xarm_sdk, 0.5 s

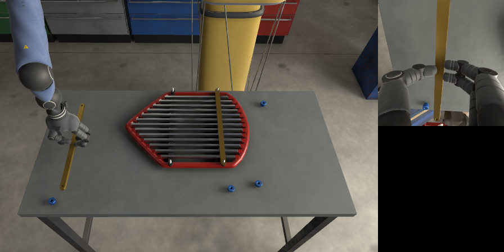R 654 -673 918, 1 0 -100, -4 100 0, 12, tips 0 -20 159, 15 15 159, -15 15 159. Base. Camera 1266 -232 1881, -59 1 -81, -1 100 1
arm.set_servo_cartesian([654.0, -672.7, 917.9, -179.9, 0.4, -177.9])
arm.set_gripper_position(69)
arm.move_thumb(0.0, -20.1, 159.3)
arm.move_index(15.2, 14.8, 159.4)
arm.move_middle(-15.2, 14.8, 159.5)
base.move(0.0, 0.0, 0.0)

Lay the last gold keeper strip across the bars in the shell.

arm.set_servo_cartesian([621.2, -567.5, 947.7, -180.0, -0.1, -178.5])
arm.set_gripper_position(0)
arm.move_thumb(0.0, -2.1, 147.3)
arm.move_index(15.2, 2.0, 152.7)
arm.move_middle(-15.2, 2.0, 152.8)
